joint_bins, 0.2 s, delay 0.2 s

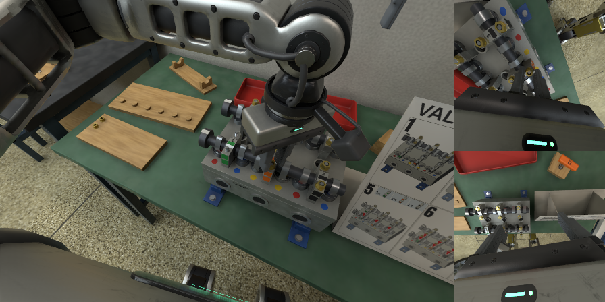R joints 129 33 -109 82 -59 98 -134, 468 -178 359, 0 0 -100, 0 -100 0, 110. L joints 95 15 -90 113 -86 90 134, 322 -9 176, 0 0 -100, -58 81 0, 19. Torso joints 387. Base. Head 14 53. Camera 111 18 471, 58 15 -80, 25 -97 0

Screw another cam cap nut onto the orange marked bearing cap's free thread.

128 128 128 128 128 128 128 255 128 128 128 128 128 128 128 19 128 128 128 128 128 128
